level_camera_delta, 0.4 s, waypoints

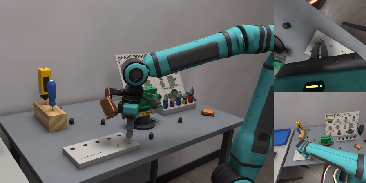R 2 412 858, -1 100 0, -12 0 -99, 7. Camera 474, 2 29 96, 100 -7 0

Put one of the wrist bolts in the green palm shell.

R496447555499533500493
